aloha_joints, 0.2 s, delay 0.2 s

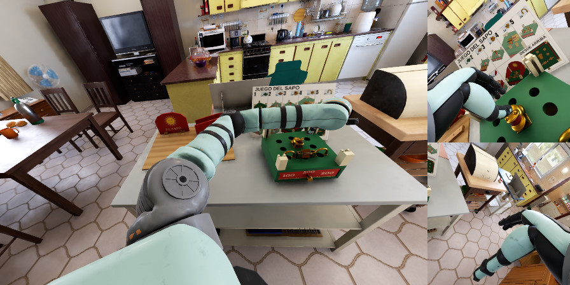R joints 144 65 -85 95 -112 112 -155, 444 -121 534, 0 0 -100, 100 0 0, 81, tips 13 -10 103, 18 89 104, 3 90 105. L joints 69 58 -51 85 72 -121 140, 630 373 188, 20 12 -97, -42 -88 -20, 22, tips 13 -22 104, 18 -57 105, 4 -57 105. Torso joints 239. Base. Head 64 36. Camera 101 80 574, 27 72 -63, 89 -44 -12
[1.202, 1.005, -0.896, 1.489, 1.256, -2.112, 2.451, 0.27, 0.013, -0.022, 0.104, 0.018, -0.057, 0.105, 0.004, -0.057, 0.105, 2.517, 1.138, -1.480, 1.663, -1.953, 1.951, -2.709, 1.00, 0.013, -0.010, 0.103, 0.018, 0.089, 0.104, 0.003, 0.090, 0.105, 0.239, 0.000, 0.000, 0.000, 1.118, 0.632]

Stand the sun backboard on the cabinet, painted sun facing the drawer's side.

[1.021, 1.294, -0.748, 1.568, 1.223, -1.676, 2.130, 0.28, 0.013, -0.022, 0.104, 0.018, -0.057, 0.105, 0.004, -0.057, 0.105, 2.516, 1.136, -1.480, 1.661, -1.953, 1.950, -2.709, 1.00, 0.013, -0.010, 0.103, 0.018, 0.089, 0.104, 0.003, 0.090, 0.105, 0.239, 0.000, 0.000, 0.000, 1.115, 0.632]
